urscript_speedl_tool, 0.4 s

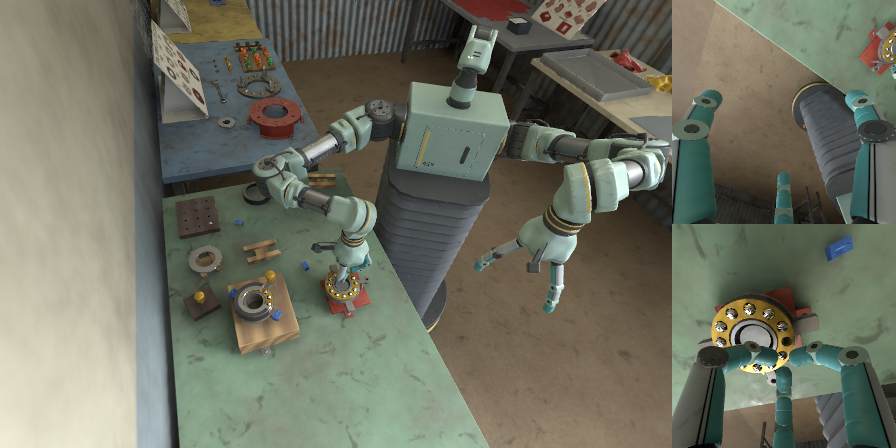R 95 863 574, 0 100 0, 41 0 91, 15, tips 0 -16 133, 13 7 132, -13 8 133. L 420 597 413, 0 100 0, -99 0 15, 142, tips 0 82 147, 71 -41 147, -71 -41 147. Base. Camera 928, 6 75 65, 100 -7 0

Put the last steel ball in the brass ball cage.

speedl(in_tool([0.203, -0.003, -0.007, 0.01, 0.00, 0.34]), a=5) # right
rq_move(217) # right
set_thumb([0.000, 0.000, 0.000]) # right
set_index([0.000, 0.000, 0.000]) # right
set_middle([0.000, 0.000, 0.000]) # right
speedl(in_tool([0.000, 0.000, 0.000, 0.00, 0.00, 0.00]), a=5) # left
rq_move(0) # left
set_thumb([0.000, 0.000, 0.000]) # left
set_index([0.000, 0.000, 0.000]) # left
set_middle([0.000, 0.000, 0.000]) # left
set_base([0.000, 0.000, 0.000])
